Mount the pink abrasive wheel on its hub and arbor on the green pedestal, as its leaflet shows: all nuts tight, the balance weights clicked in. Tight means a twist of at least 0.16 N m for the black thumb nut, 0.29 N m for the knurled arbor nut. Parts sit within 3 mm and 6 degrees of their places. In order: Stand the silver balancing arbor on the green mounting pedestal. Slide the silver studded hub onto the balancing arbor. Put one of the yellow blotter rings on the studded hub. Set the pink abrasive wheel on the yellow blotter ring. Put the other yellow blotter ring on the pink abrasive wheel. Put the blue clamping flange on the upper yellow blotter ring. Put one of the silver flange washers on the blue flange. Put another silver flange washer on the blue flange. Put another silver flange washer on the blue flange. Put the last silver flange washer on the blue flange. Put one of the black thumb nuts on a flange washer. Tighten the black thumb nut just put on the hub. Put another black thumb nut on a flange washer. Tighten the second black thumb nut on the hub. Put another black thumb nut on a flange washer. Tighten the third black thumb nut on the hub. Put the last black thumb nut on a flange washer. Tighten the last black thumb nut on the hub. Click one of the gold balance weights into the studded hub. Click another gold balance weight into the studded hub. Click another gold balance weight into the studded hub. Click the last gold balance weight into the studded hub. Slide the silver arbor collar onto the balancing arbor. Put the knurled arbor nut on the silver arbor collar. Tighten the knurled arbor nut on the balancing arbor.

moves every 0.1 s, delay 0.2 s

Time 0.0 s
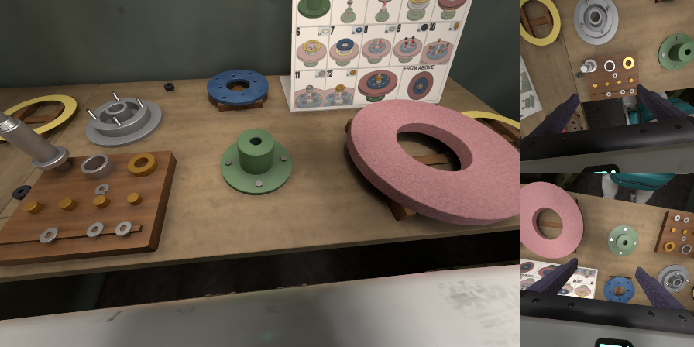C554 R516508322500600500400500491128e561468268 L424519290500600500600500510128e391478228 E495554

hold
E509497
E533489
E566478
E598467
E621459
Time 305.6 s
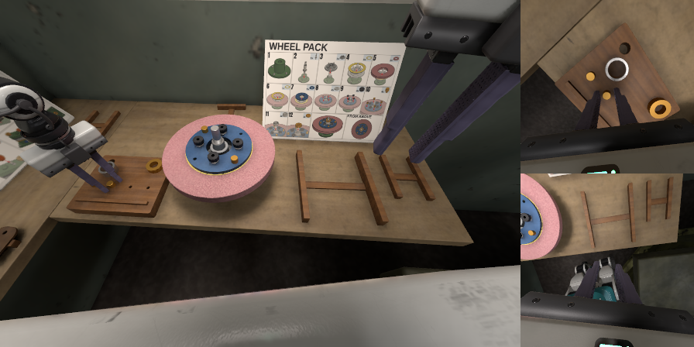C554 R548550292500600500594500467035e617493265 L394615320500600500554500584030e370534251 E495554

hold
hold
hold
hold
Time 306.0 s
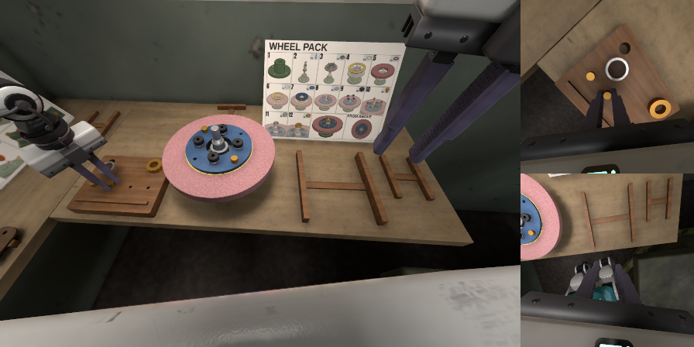C554 R548550292500600500594500467035e617493265 L394615320500600501554500584017e370534250 E495554

hold
L502488500
L506476501
L519469502
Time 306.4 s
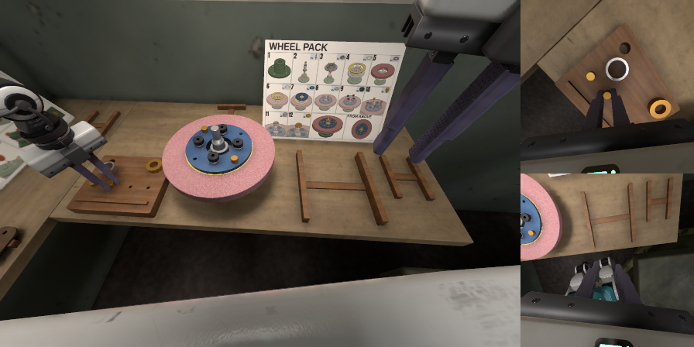C554 R548550292500600500594500467035e617493265 L395614320500600500554500584016e370534250 E495554

L531467502
L539469503
L542471504
L544474503e514485522
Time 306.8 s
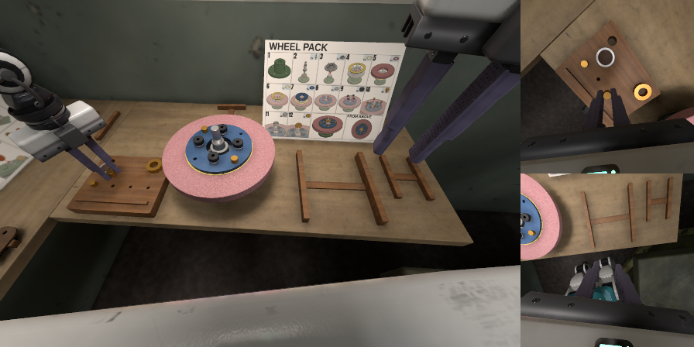C554 R548550292500600500594500467035e617493265 L405601321500600501554499584016e371531252 E495554

L545476503
L546479503500501499500
L547482504
L548485504
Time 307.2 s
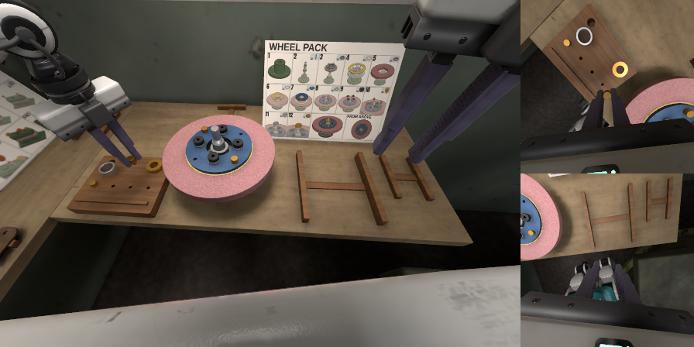C554 R548551292500600500594500467035e617493265 L424589323500600501554500584016e377525262 E495554

L549489504500500500500
L549493504e529489525
L545498503
L533505503
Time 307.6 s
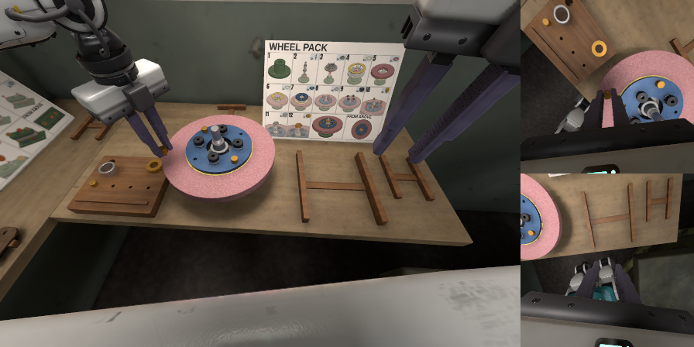C554 R548551292500600500594500467035e617493265 L446583324500600501555500584016e388521274 E495554

L521510502
L509508501
L502503500
hold
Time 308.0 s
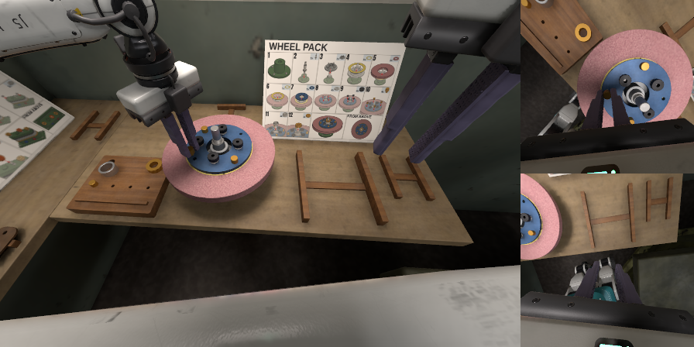C554 R548551292500600500594500467035e617493265 L459586325500600501555500584016e398519282 E495554

hold
L500503500
L500506499
L500508499
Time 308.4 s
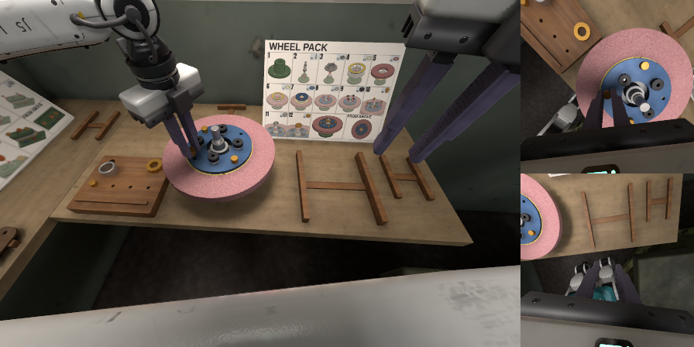C554 R548551292500600500594500467035e617493265 L459586325500600501555499584016e398519282 E495554

L500508500
L500509500
L500509500
L499509500
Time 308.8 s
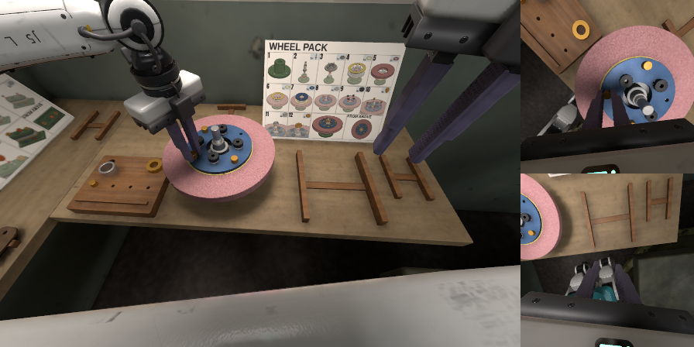C554 R548551292500600500594500467035e617494265 L459589325500600501555499584016e398521282 E495554

L499511500
hold
hold
hold
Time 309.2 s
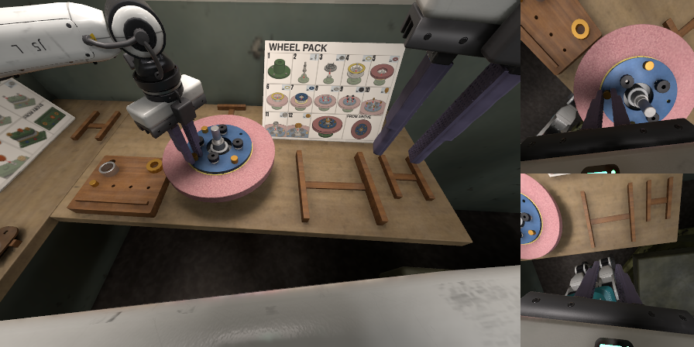C554 R548551292500600500594500467035e617494265 L459591326500600502555499584016e397522283 E495554

L500504501
L500498501
L500497501
hold
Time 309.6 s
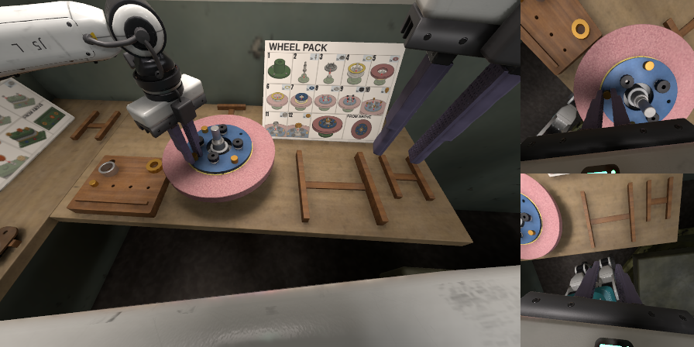C554 R548551292500600500594500467035e617494265 L459591325500600501555499584016e398522282 E495554

hold
hold
L500499501
L500500501500500500510
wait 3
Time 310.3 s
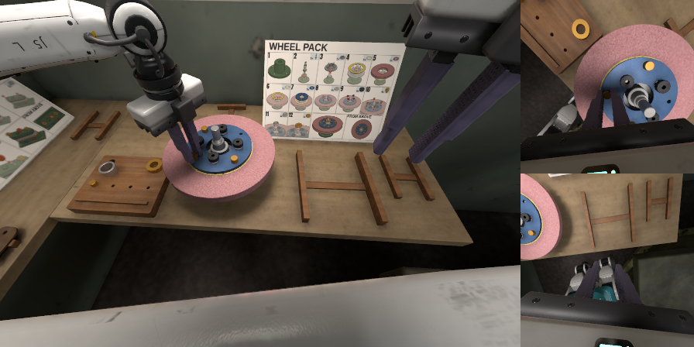C554 R548550292500600500594500467035e617494265 L459591325500600500555500584016e398522283 E495554

hold
hold
L498489499
L493480499500498500503
L477485499500491500500
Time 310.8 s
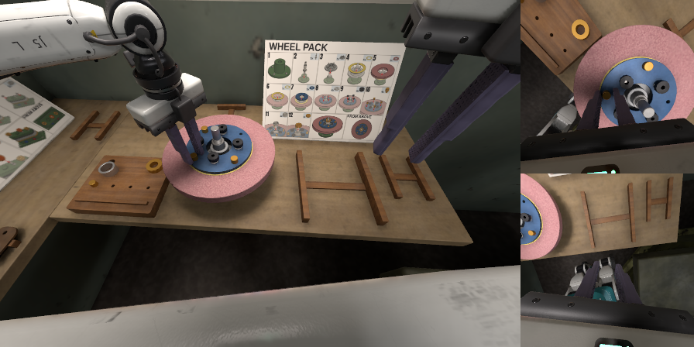C554 R548551292500600500594500467035e617493265 L459590325500600500555500584026e398522283 E495554

L460495498500484500500e475497479
L452504497500481500500
L451509497500481500500
L451511498500482500500
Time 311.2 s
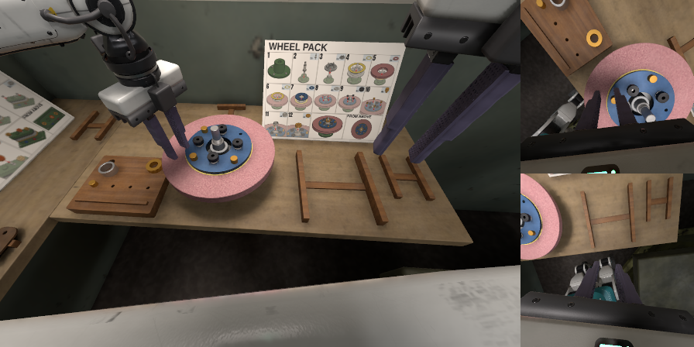C554 R548551292500600500594500467035e617494265 L449585325500600501543500590029e391519277 E495554

L451512498500482500500
L451512497500481501500
L452512497499481501500
L452512498499481500500e486504478
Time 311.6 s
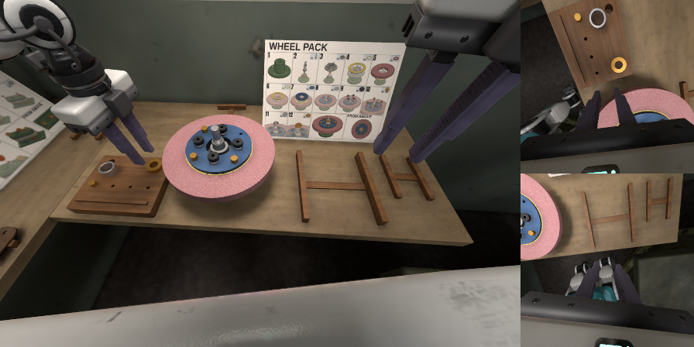C554 R548550292500600500594500467035e617494265 L427589324500600501516499599029e380523265 E495554

L452513498500481500500
L453512498501482500500
L454513498500483501500
L456515498500484501500
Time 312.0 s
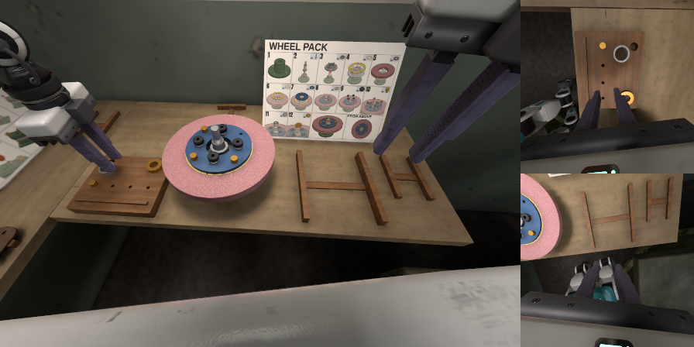C554 R548550292500600500594500467035e617494264 L406595322500600500486500599029e373526255 E495554

L461517498500485500500
L471517499500488500500
L482515500500493501500
L492509500500497501500
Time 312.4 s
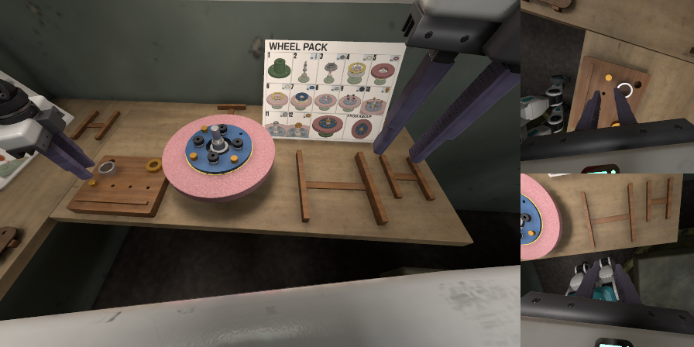C554 R548550292500600500594500467035e617493265 L386601321500600500461500592029e369530248 E495554

L498503500
hold
hold
L501510499
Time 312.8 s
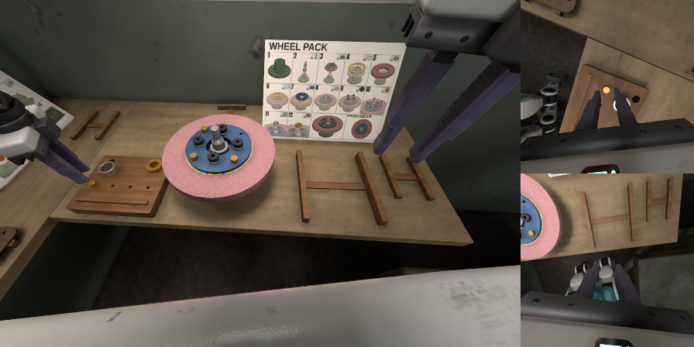C554 R548550292500600500594500467035e617493265 L381606321500600500455500589029e369531248 E495554

L501520499
L501522499
L500517500
L500510500
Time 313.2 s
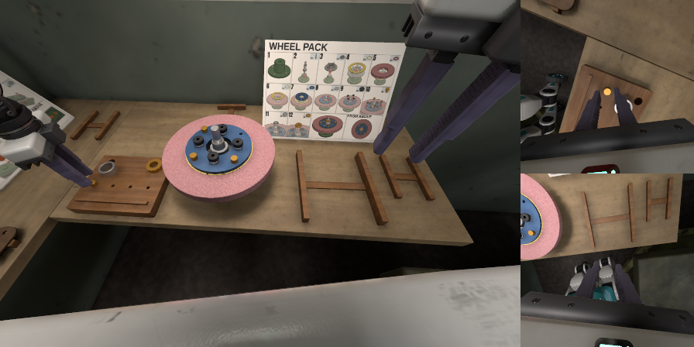C554 R548550292500600500594500467035e617493265 L381610321500600500455500589029e369533248 E495554

L500503500
hold
L500499500501500500471
hold
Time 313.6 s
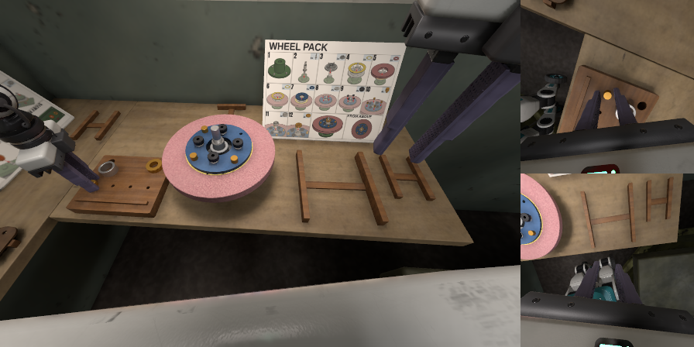C554 R548550292500600500594500467035e617493265 L381615321500600500455500589029e369534248 E495554

L500500500500500500500
hold
hold
hold
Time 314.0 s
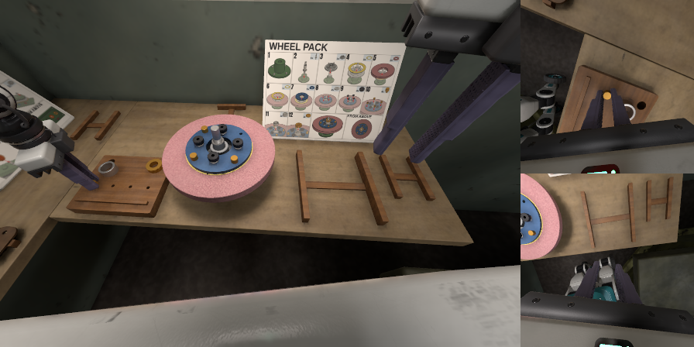C554 R548550292500600500594500467035e617493265 L381615321500600501455499589017e369534248 E495554

L503488502
L507475505
L519468511e506486513
L529467518
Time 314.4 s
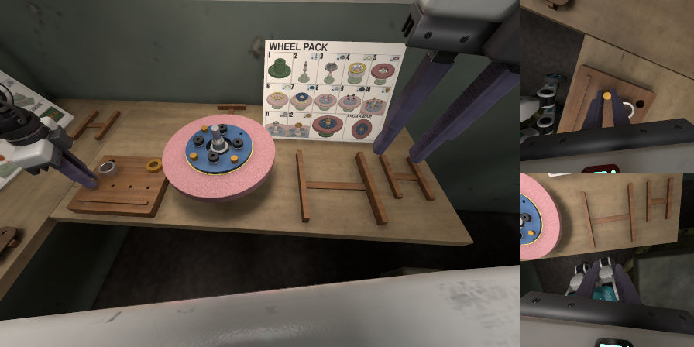C554 R548550292500600500594500467035e617493264 L382611321500600500455499589016e369534248 E495554

L535469522
L537472523
L538473524
L539473524
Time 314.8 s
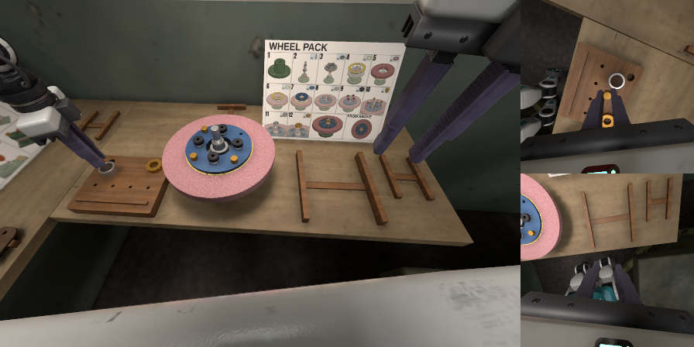C554 R548550292500600500594500467035e617493265 L395597329500600500455500589016e373528256 E495554

L539474524
L540474524
L542477521
L545481519
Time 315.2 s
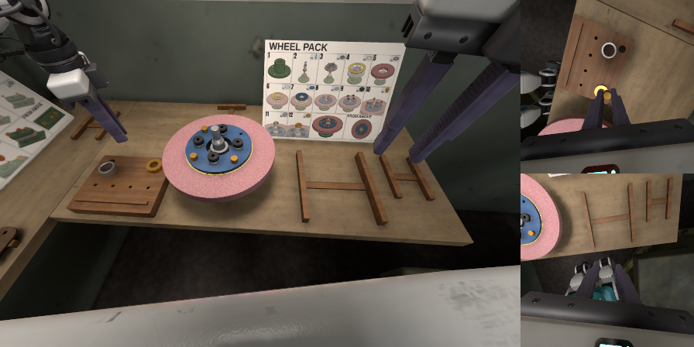C554 R548550292500600500594500467035e617493265 L413585340500600500455500589016e383523269 E495554

L548485516e532488522
L550489512501501500500
L551494508
L552499504
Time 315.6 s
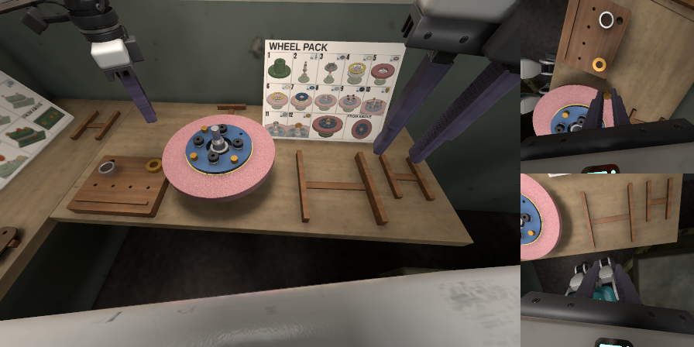C554 R548550292500600500594500467035e617493264 L434577348500600500455500589016e397518281 E495554

L552503501
L552505499
L552507498
L551508497
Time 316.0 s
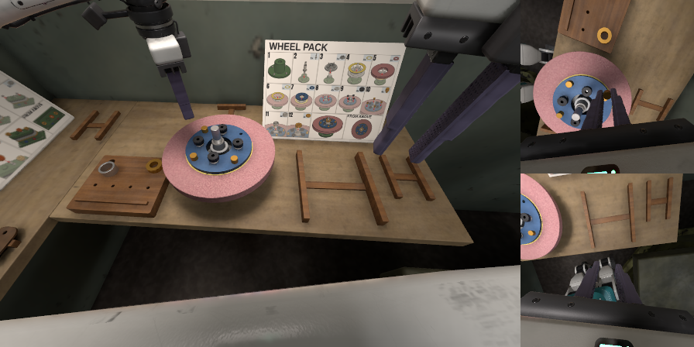C554 R548550292500600500594500467035e617493265 L457577350499600500456499590016e411516288 E495554

L548510497
L543512497
L533514498
L521515499
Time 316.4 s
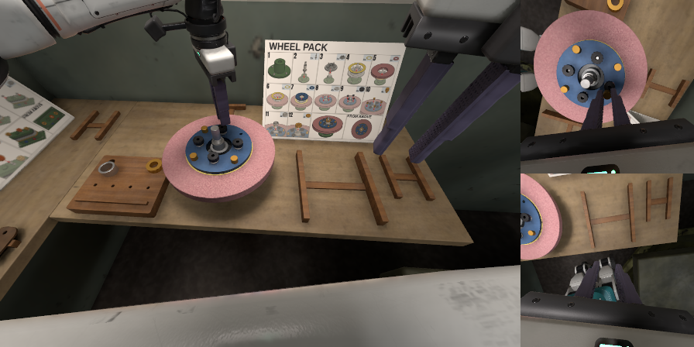C554 R548550292500600500594500467035e617493265 L479581348499600500456499590016e426518294 E495554

L509510500
L502503500
hold
hold
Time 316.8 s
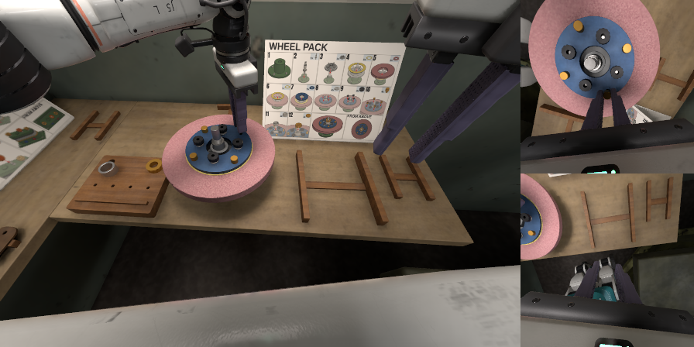C554 R548550292500600500594500467035e617493264 L487586348500600501456499590016e434520295 E495554

L499503501
L499508501500500501500
L499511501
L500511500
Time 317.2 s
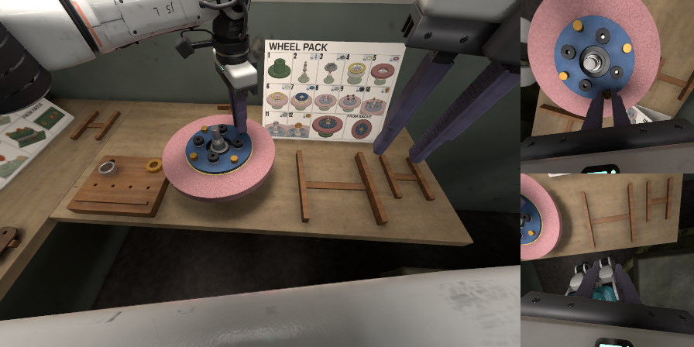C554 R548550292500600500594500467035e617493265 L487587348500600501456499590016e433521295 E495554

L500511500
L500510500
hold
L500510500
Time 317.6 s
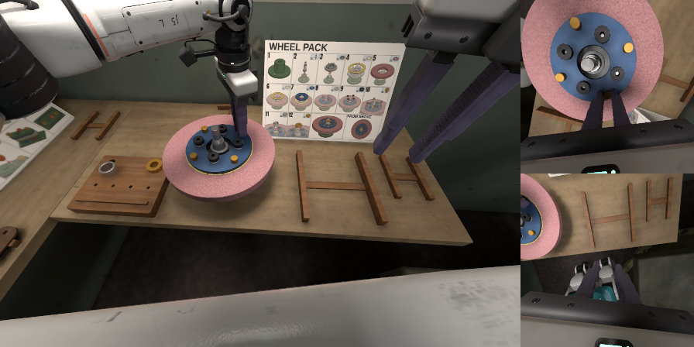C554 R548550292500600500594500467035e617494265 L487591349499600501456498590016e434523296 E495554

hold
hold
L500503500
L500498500
L500497500
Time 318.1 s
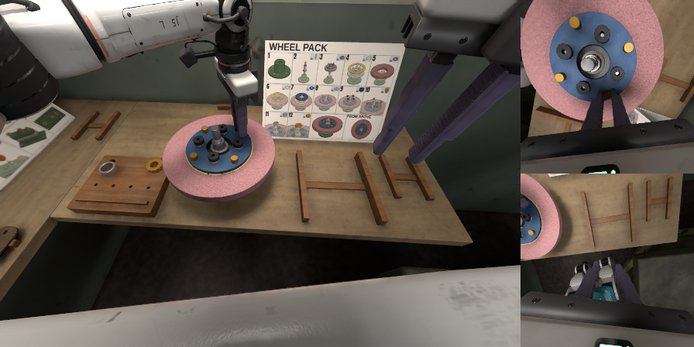C554 R548551292500600500594500467035e617494265 L487591349499600501456498590016e434523296 E495554

hold
hold
L500497500
hold
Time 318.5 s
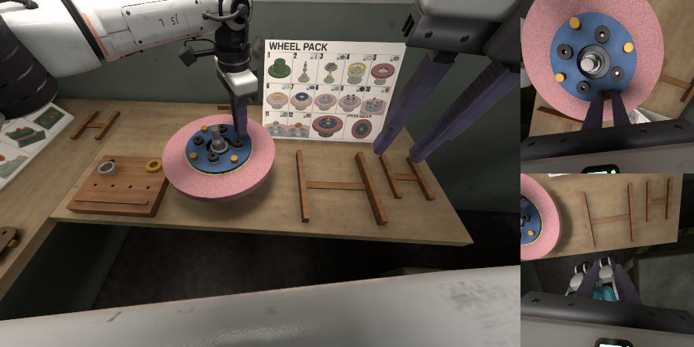C554 R548550292500600500594500467035e617494265 L487590348499600501456499590016e434522296 E495554

L500498500
L500500500500500500510
hold
hold
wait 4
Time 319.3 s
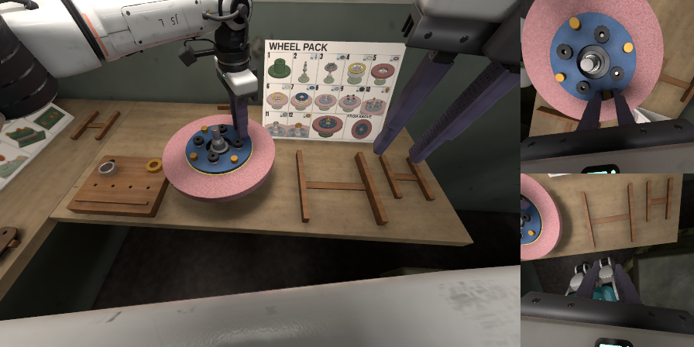C554 R548550292500600500594500467035e617493265 L487590348499600501456499590026e434523296 E495554

hold
L499488501
L494476503500500500530
L479477510
L463485517
L453493520
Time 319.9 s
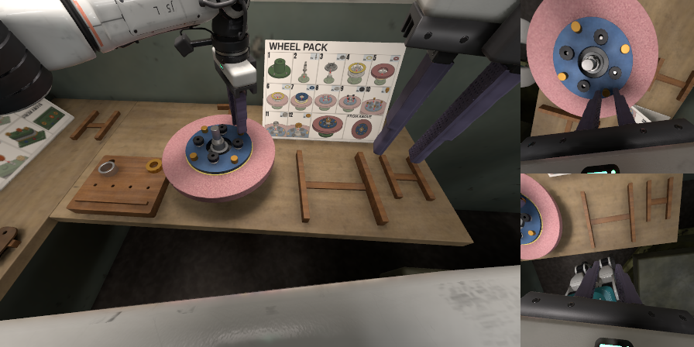C554 R548550292500600500594500467035e617493265 L486585349499600501456499590026e433520295 E495554

L451500518
L449504510
L448506502e467500492
L448508495e463500489
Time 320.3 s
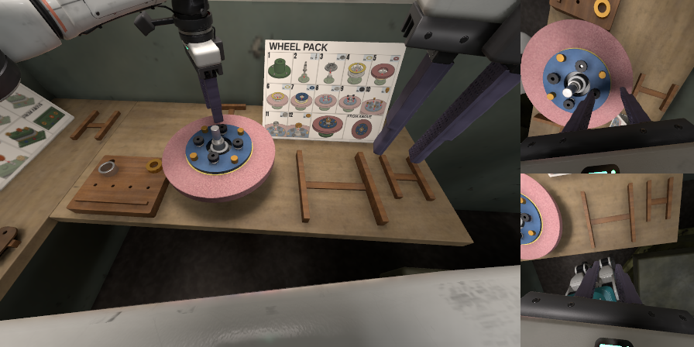C554 R548550292500600500594500467035e617493265 L467581357500600501456499590056e426520294 E495554

L450509490500499500500e460503485
L451511485e459505482
L452512482e461505480
L452511482e464505478
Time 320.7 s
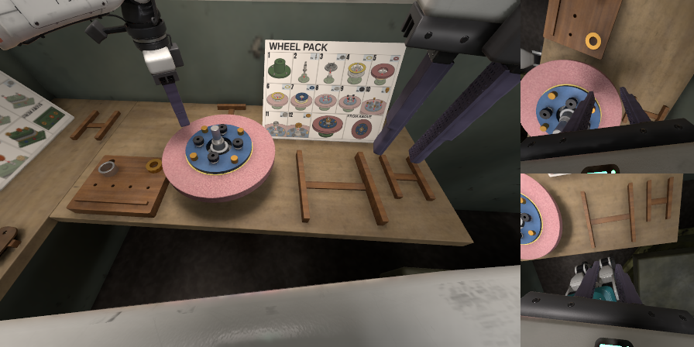C554 R548550292500600500594500467035e617494265 L444585355499600501455499589056e409520289 E495554

L452511482e467506477
L452511481e469505475
L452512481
L453512481
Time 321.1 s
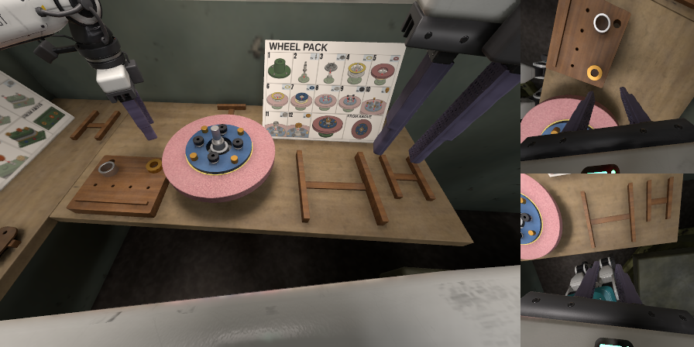C554 R548550292500600500594500467035e617494265 L422590347499600501455499589056e392523278 E495554

L454513481499500500500
L457513483
L461515485
L470517488
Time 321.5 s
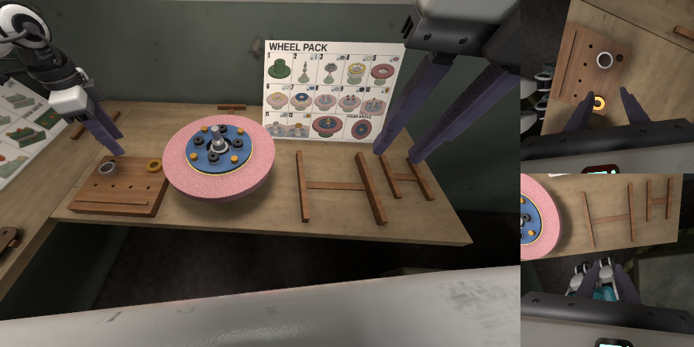C554 R548551292500600500594500467035e617494265 L401595339500600501455499589056e380526266 E495554

L481517493
L491510497
hold
hold
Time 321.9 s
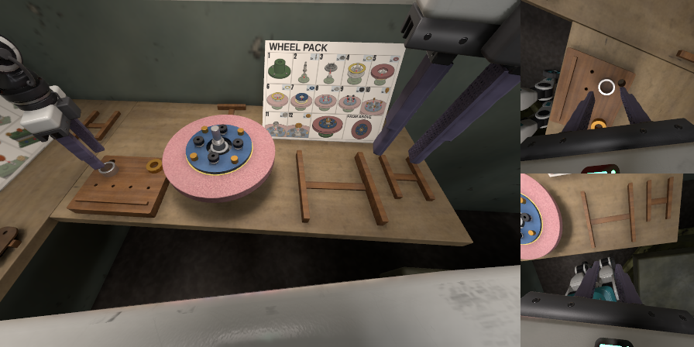C554 R548551292500600500594500467035e617494265 L387603333500600500455500589056e375530260 E495554

hold
hold
L501508500
L501516500500499500500
L501518499
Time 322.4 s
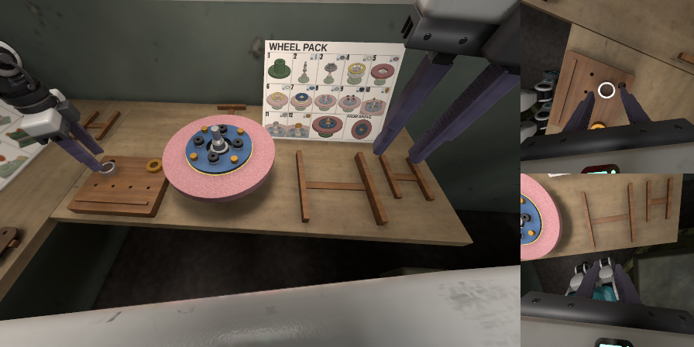C554 R548551292500600500594500467035e617494265 L387603333499600500455500589056e375530259 E495554

L501517500
L500516500500500499500
L500514500
L500507500
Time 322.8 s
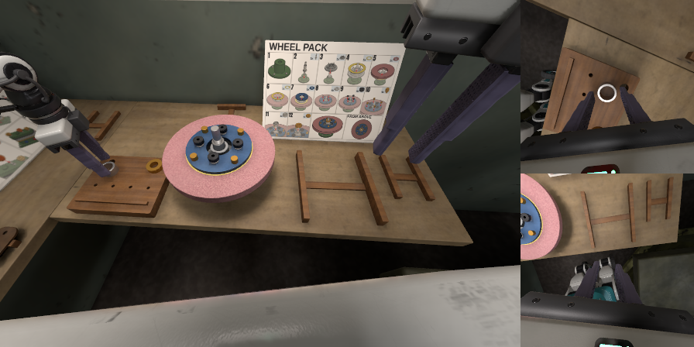C554 R548551292500600500594500467035e617494265 L387611333499600500454500589056e375533260 E495554

hold
L500500500
L500500500500500500460
L500500500500500500460
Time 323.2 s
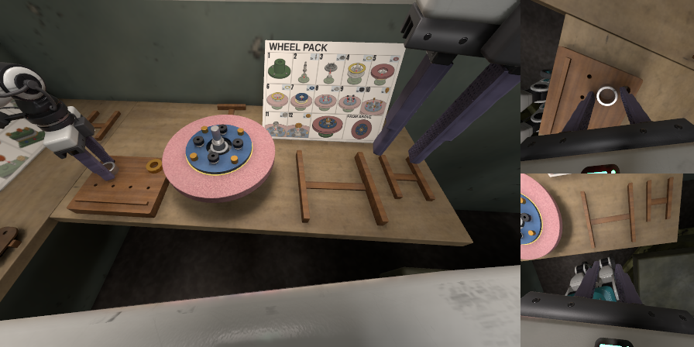C554 R548551292500600500594500467035e617494265 L387614333500600500454500589056e375534260 E495554

L500500500500500500460
L500500500500500500460
L500500500500500500490
L500500500500500500490
L500500500500500500490
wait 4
L503489500
L508477500e501488501
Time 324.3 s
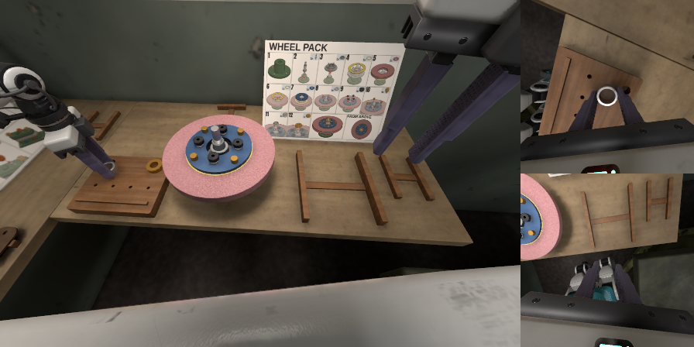C554 R548551292500600500594500467035e617494265 L387614333500600500454500589043e375534260 E495554

L520469501
L531466501500499500500
L536467502
L539469502500499500500
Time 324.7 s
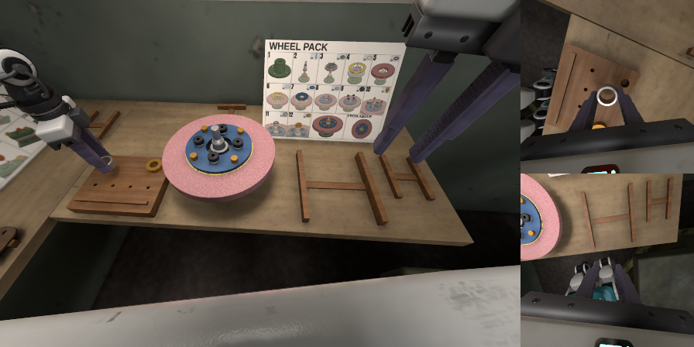C554 R548550292500600500594500467035e617493265 L392606333500600500454500589043e375530260 E495554

L540470501499498500500
L541470501
L541471502500499500500
L541471502500498500500
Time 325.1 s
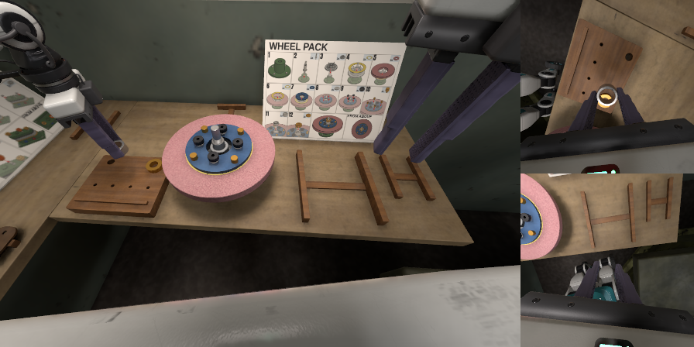C554 R548550292500600500594500467035e617493265 L409591334500600500452500588043e379524265 E495554

L540470501e519482515
L541471501500499499500e520481514
L542472502500499499500
L542474502500499500500
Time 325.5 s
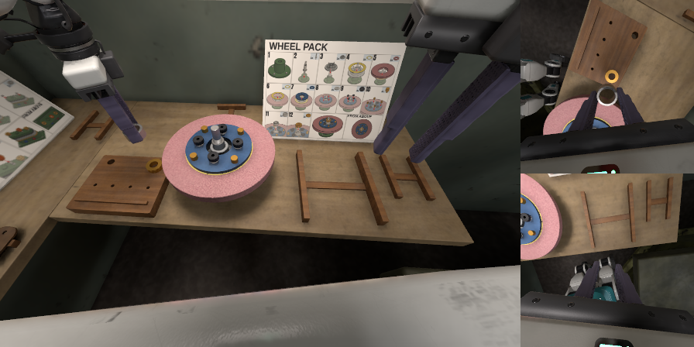C554 R548550292500600500594500467035e617493265 L427578334499600500450500587043e387517272 E495554

L544477502500498500500
L546481502
L547491502500499500500
L548501502
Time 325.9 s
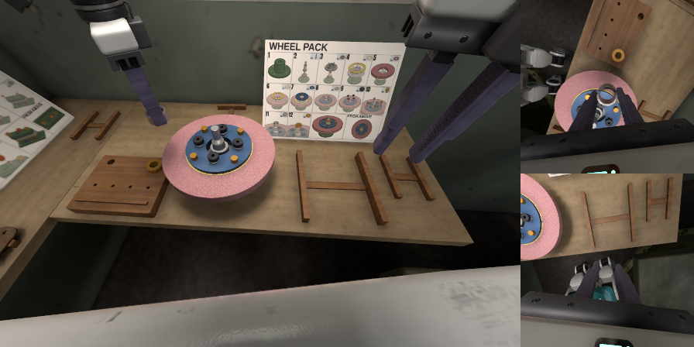C554 R548550292500600500594500467035e617493265 L446567335500600500448500586043e398511279 E495554

L544512502501499499500
L537521502501498499500
L523530501
L510534500e503511505
